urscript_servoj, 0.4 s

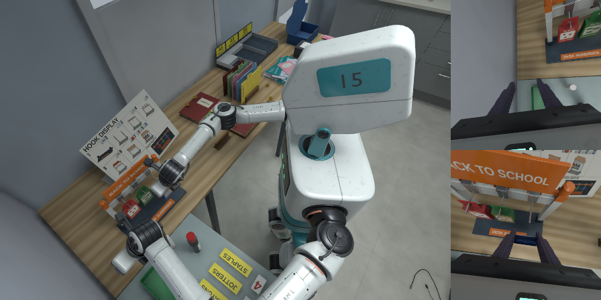R joints 89 -4 -86 62 -119 97 94, 596 4 149, 38 -23 -90, -51 -86 1, 53. L joints 98 50 -88 91 -106 78 14, 624 295 215, 49 5 -87, -40 -87 -27, 60. Torso joints 392. Base. Camera 265 450 1012, 9 -60 -79, -99 -9 -5
servoj([1.5557, -0.0671, -1.4925, 1.0854, -2.0803, 1.6867, 1.6459]) # right
rq_move(150) # right
servoj([1.7065, 0.8715, -1.5303, 1.5917, -1.8587, 1.3630, 0.2469]) # left
rq_move(135) # left
set_torso([0.392])
set_base([0.000, 0.000, 0.0000])

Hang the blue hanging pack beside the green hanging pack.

servoj([1.5614, -0.0641, -1.5051, 1.0256, -2.0972, 1.6522, 1.5969]) # right
rq_move(154) # right
set_base([0.000, 0.000, 0.0004])
